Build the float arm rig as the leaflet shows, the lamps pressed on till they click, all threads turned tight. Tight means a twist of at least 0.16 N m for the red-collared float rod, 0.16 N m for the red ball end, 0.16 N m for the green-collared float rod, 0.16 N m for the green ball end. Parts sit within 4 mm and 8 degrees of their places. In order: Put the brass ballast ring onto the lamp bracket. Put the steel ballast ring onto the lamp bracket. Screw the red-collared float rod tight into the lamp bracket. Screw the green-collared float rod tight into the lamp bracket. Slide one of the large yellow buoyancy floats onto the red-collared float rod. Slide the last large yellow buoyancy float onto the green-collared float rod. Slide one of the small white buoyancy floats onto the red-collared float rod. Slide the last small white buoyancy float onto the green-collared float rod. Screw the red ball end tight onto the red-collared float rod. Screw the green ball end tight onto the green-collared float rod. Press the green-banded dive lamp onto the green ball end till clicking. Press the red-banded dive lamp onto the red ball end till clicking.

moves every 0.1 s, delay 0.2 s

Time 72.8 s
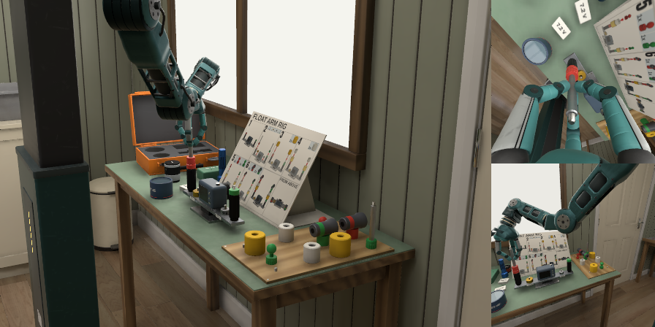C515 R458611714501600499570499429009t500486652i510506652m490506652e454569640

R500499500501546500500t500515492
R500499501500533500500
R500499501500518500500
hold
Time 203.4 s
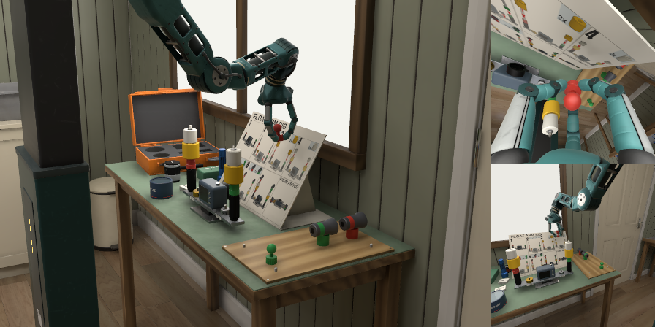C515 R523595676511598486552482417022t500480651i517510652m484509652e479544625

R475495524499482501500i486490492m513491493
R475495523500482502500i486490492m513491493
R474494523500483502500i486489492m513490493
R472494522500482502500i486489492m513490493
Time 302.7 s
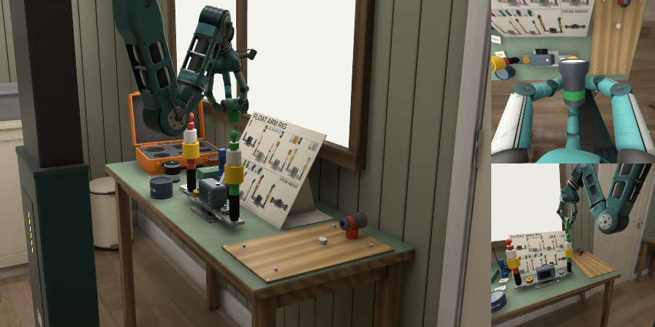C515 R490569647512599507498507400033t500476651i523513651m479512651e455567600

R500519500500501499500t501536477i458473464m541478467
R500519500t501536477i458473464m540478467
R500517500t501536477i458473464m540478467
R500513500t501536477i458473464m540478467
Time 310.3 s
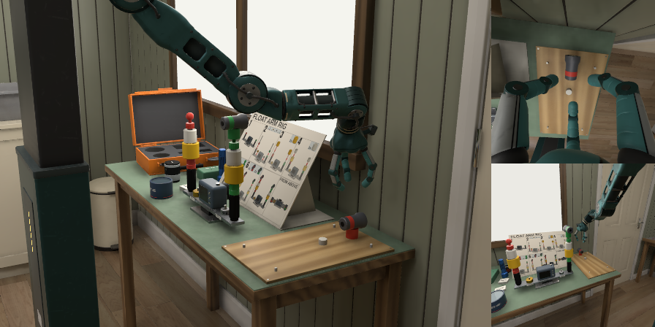C515 R572620630513599506510505401055t500464652i531518652m469518652e502555598

R500520500e500520500
R500520500e500520500
R500520500e500520500
R500518500e500520500
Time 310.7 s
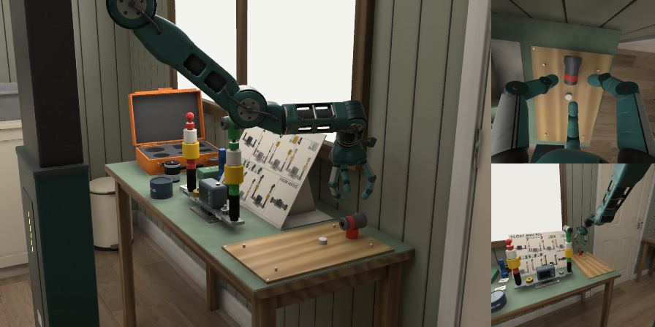C515 R572628630513599506510505401055t500464652i531518652m469518652e502563598

R500513500e500521500
Re500513500
hold
hold
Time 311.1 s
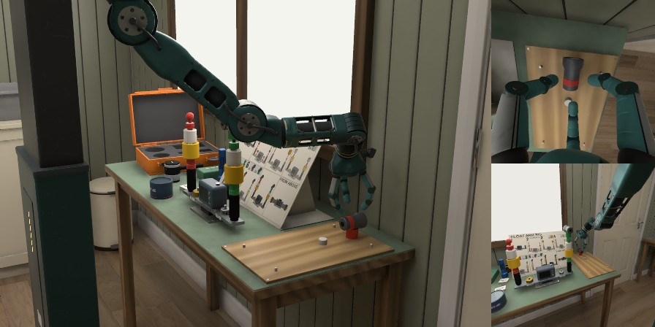C515 R572634630512599506510505401055t500464652i531518652m469518652e502571598

hold
hold
R499510501501500501500
R499519501
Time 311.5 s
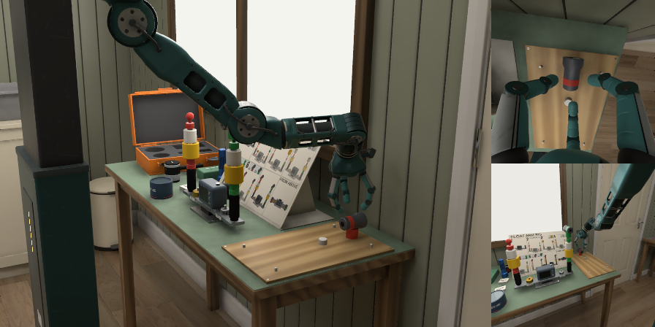C515 R572633630513599506510505401055t500464652i531518652m469518652e502571598

R499523500
R500522500
R500517500
R499512500
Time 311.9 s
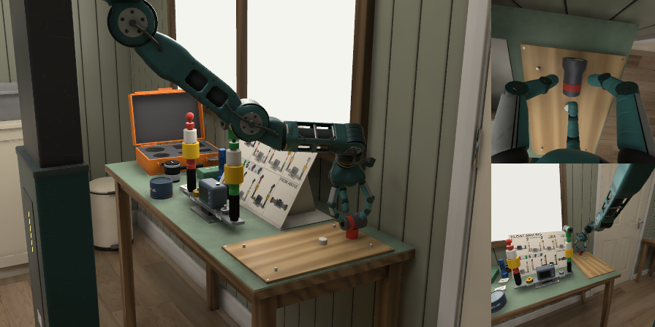C515 R572642630512599507510506401055t500464652i531518652m469518652e504568598

R500507500
R500505500
R500503500
R500502500
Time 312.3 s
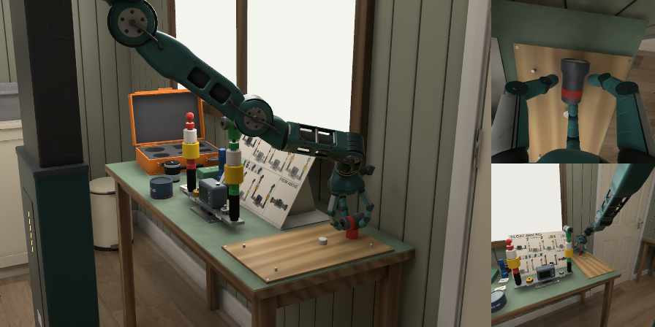C515 R572646630512599507510506401055t500464652i531518652m469518652e505567598

hold
hold
Rt500503500i498499500m502499500
Rt500508500i493496500m507496500
Rt500512500i490494500m510494500
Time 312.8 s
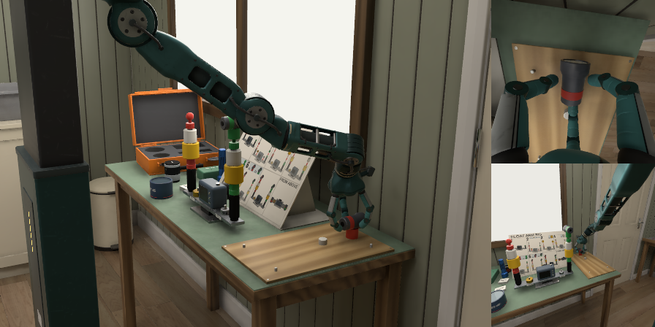C515 R572646630512599507510506401055t500465652i531518652m469518652e506566598

Rt500507500i493496500m507496500
Rt500509497i488493495m512493496
Rt500523488i471483482m527484483
Rt500527485i466480477m532482478
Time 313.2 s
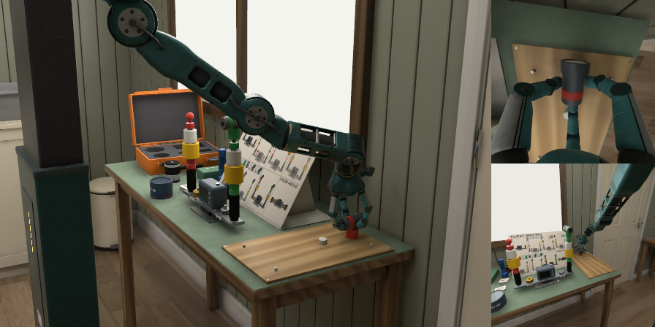C515 R572646630512599507510506401039t500473653i524514653m477514652e506566598

Ri468481478m530483480
Ri468481479m528484482
hold
Rt500525487
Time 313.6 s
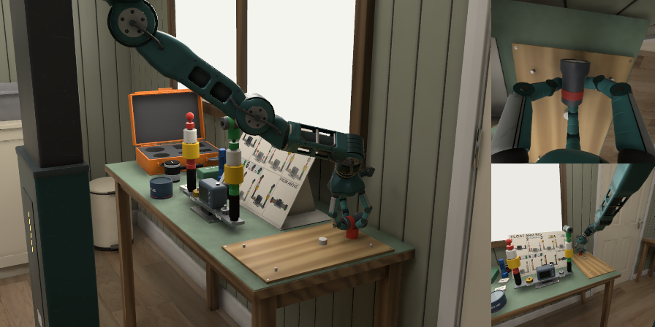C515 R572646630512599507510506401035t500474651i523513651m479512651e506566598

R500498500
R500489500
R500477501
R498462503
R495452506499500499500
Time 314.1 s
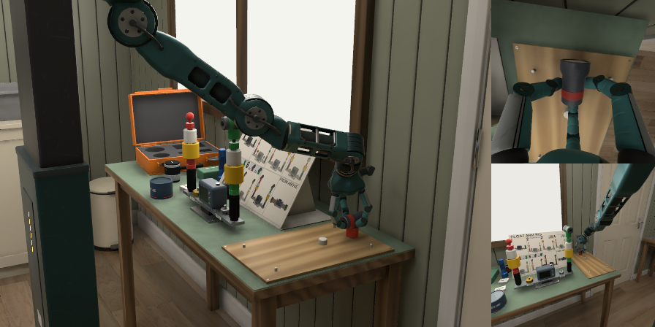C515 R572643630512599507510506401035t500474651i523513651m479512651e504569598

R489450512498499497500t500529484i465479475m532481478
R483452518497499496500t500532481i461477470m536479473
R478456523496499496500t500535478i458475465m539478469
R474460527496499495500i458475465
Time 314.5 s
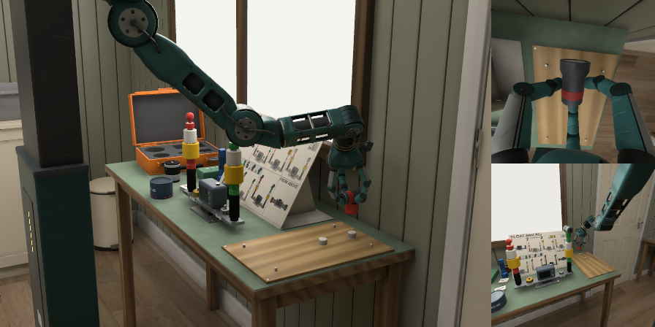C515 R568624634514599505511504401034t500475651i523513651m479512650e497575600

R470464528497499495500i459475465
R466466528499500495500i459475465
R464469527500500495500i459475465
R463471527500501495500i459475465
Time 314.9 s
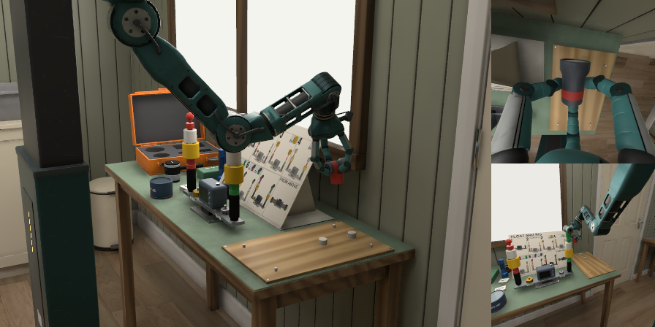C515 R557608645521598501512498401034t500475651i523513651m479512650e490579607

R461474527500501496500i459475465
R459475527501501496500i459475465
R459477526502501497500i459474465
R458478526503501498500i459474465
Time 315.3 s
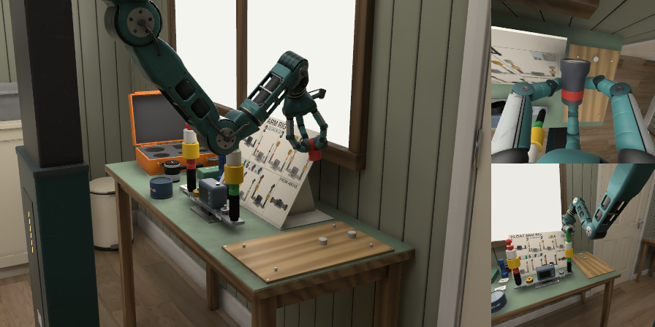C515 R541596657528596500510497401034t500475651i523513651m479512650e482582613

R457480526504500499500i459474465
R457482526504500500500i459474465
R457483527503501501500i459474465
R456484528503501502500i459474465m538478470
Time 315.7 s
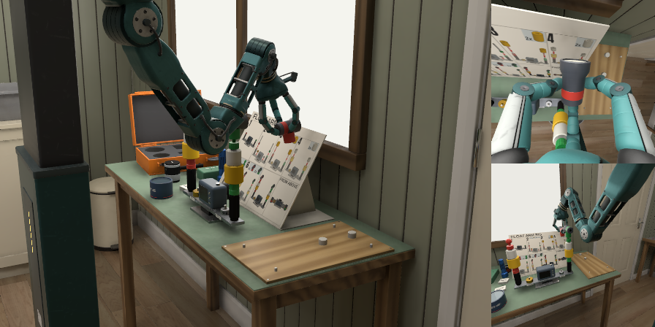C515 R523587668532595505509502400034t500475651i523513651m479512650e475583620

R456485528504500502500i459474465
R456486528503500503500i459474465
R456487528502500504500i459474465
R456488529502500505500i459474465
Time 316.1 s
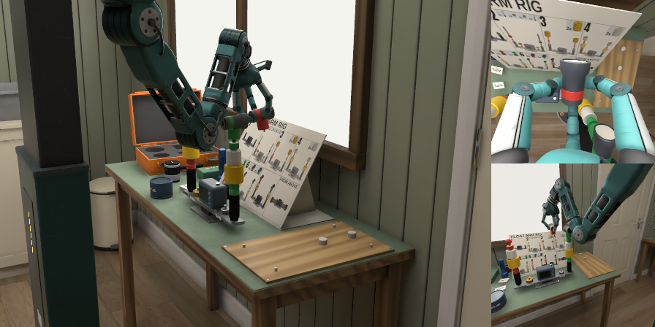C515 R505580680529595509508507401034t500475651i523513651m479512650e468582629

R457489529502499505500i459474465
R456488528501499505500i459474465
R455489527500500505500i459474465
R455489527499500505500i459473465
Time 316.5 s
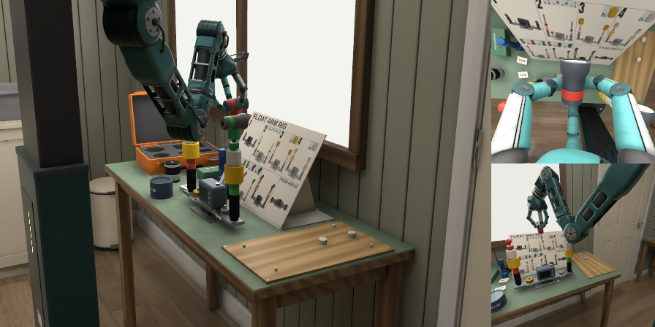C515 R486575692523597511508510401034t500475651i523513651m479512650e460578639

R454490526498499505500i459473465
R455490524498499504500i460473465
R460492520499499503500i460473465
R468493516499499503500i460473465
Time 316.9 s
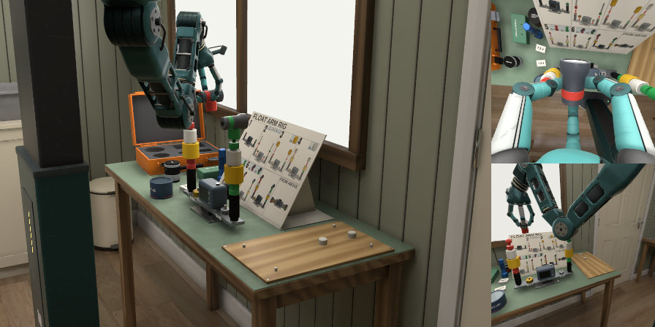C515 R466571704516598509508508401034t500475651i523513651m479512650e450571648

R477496510i460473465
R485497506499500501500i460473465
R491500503500500501500i460473464
R495500502i460473464
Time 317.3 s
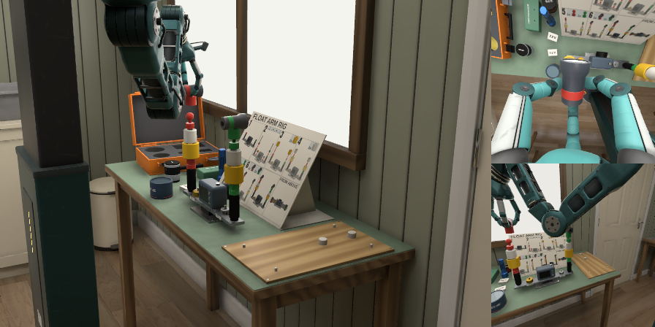C515 R453569710513599507509506401034t500475651i523513651m479512650e445568652

Ri460473465
Ri460473465
Ri460473465m537478471
Ri460473465
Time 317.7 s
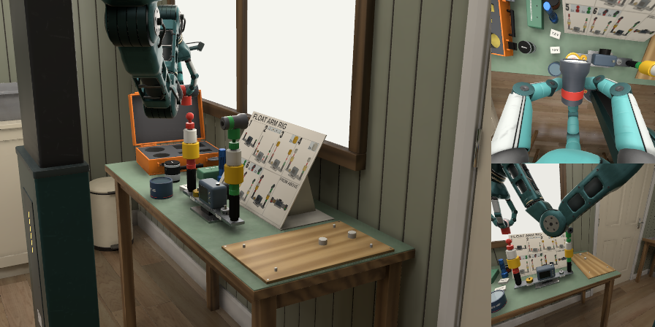C515 R452569711512599507509506401034t500475651i523513651m479512650e444568652

R501501500i460473465
R503505502499500500500i460473465
R505510504i460473464
R506513505i460473464
R505514504i460473464
R503515502i460473464
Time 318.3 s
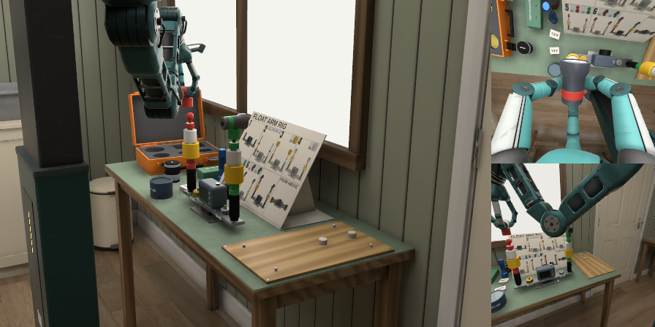C515 R453572712512599506509505401034t500475651i523513651m479512650e445569651

R501515500i460472464
R500513499t501535477i460472464
R500510499i460472464
R500506500i460472464m537479472
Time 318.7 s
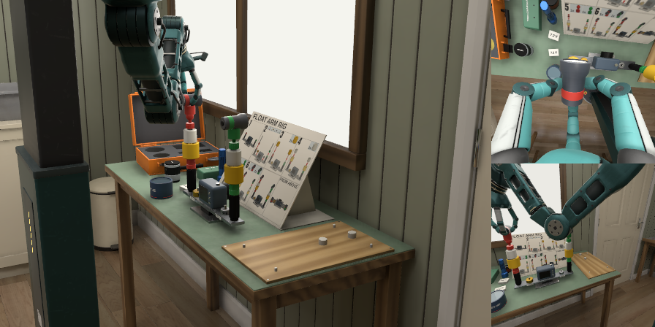C515 R454578713512599506509505401034t500475651i523513651m479512650e445572648

R500504500t501535478i460472464
R500502500t501535478i460472464
Rt501535478i460472464
Rt501535478i460472464
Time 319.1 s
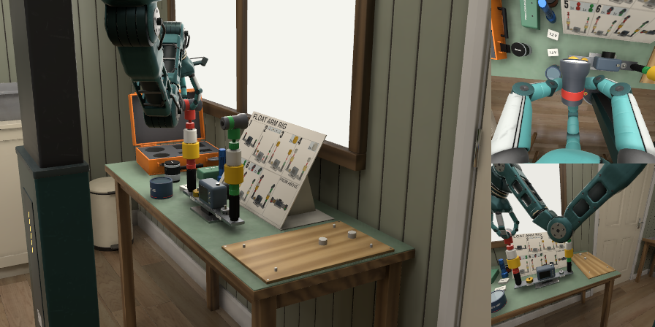C515 R454581713512599507509506401034t500475651i523513651m479512650e445573647

Rt501535478i460472464
R500502500t501535478i460472464
R500506500t501535478i460472464
R500510500t501535478i460472464
R501514500t501535478i460472464
R501517500i460472464
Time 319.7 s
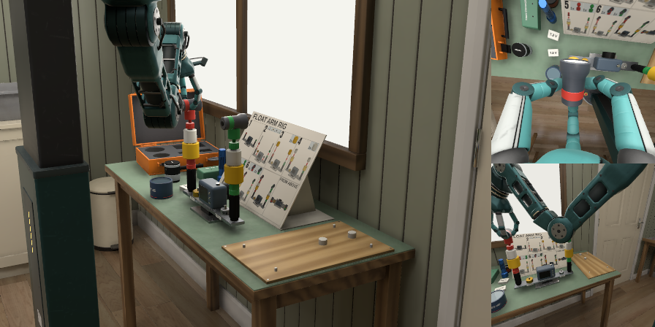C515 R454581713512599508509507401034t500475651i522513651m479512650e445574646

R501518501t500534479i459476467m539478468
R501518501
hold
hold
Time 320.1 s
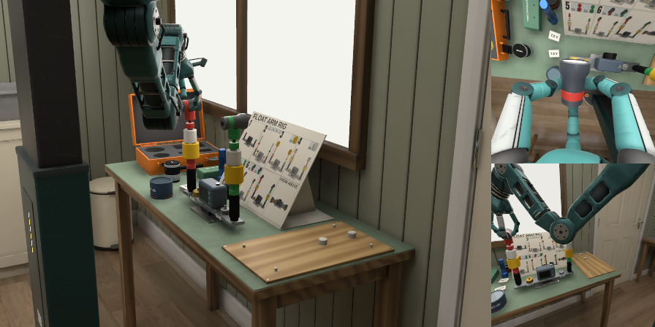C515 R454582712513599509509508401033t500475650i522513650m480512649e445575646

R501511501
R502505501
R502501501
R501497501
R501496500
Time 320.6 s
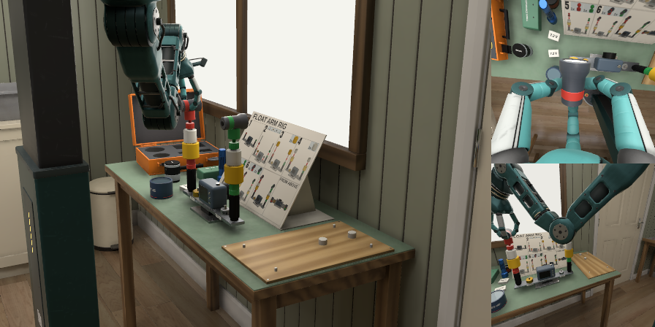C515 R454581713512599508509507401033t500475650i522513650m480512649e445574646

hold
hold
R500498501
R500500501t500527486i466481477m531482479
Rt500510497i487493495m512493495
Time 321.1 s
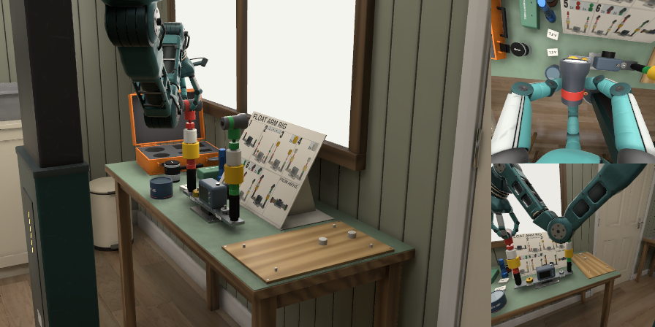C515 R454581712512599506508505401033t500475650i522513651m480512650e445574647

Rt500499500i500500501m500500501
Rt500499500i501500500m499500500
Rt500499499i501500499m499500499
Rt500499499i501500499m499501499
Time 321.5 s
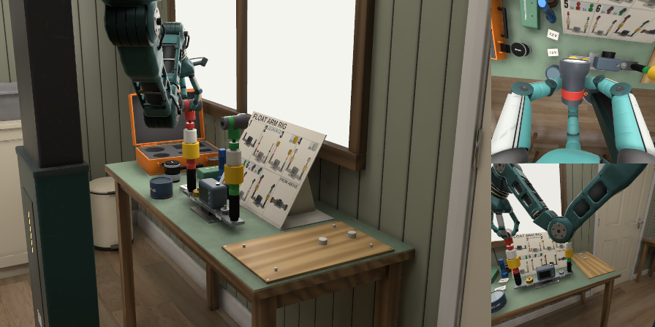C515 R454581712512599507508506401037t500473651i524514652m478513651e445573647

Rt500494500i505503500m494503500
Rt500490501i508505500m490505501
Rt500492502i509505501m491505502
Ri504502501
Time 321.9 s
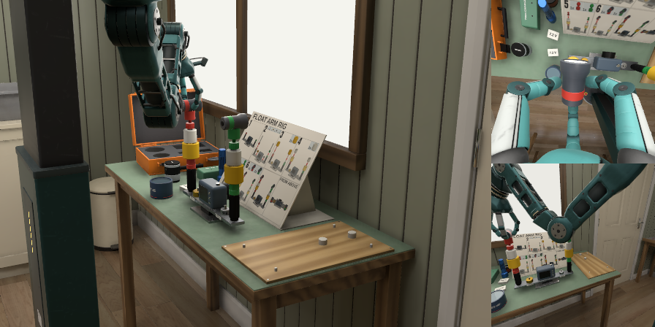C515 R454581713512599507509506401045t500469651i527516652m475515651e445574647

R500498499m498501501
R500489499
R500478500t500497500i502501500m497502500
R501466503500499500500t500494500i504503500m495503500
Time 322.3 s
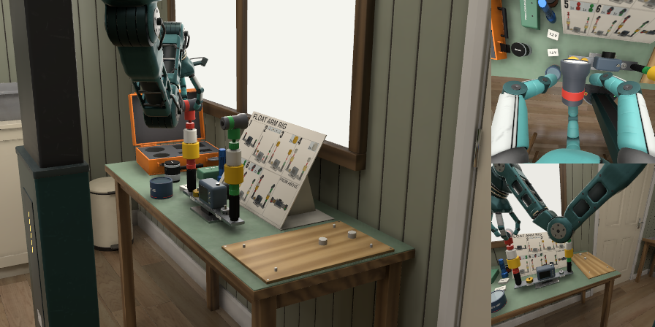C515 R454579713512599507509506401059t500462652i533519652m468519652e445573648

R501458508500498501500t500495500
R502454515498495503500
R502456521496493505500
R503467522495492506500
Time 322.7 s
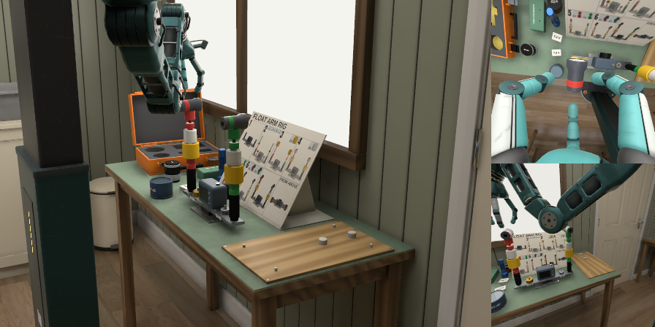C515 R454563716510599506512505401069t500457652i537521652m463521652e447561657

R504480519496493506500
R503491513497494504500
R501497508499496503500
R500501504499498502500
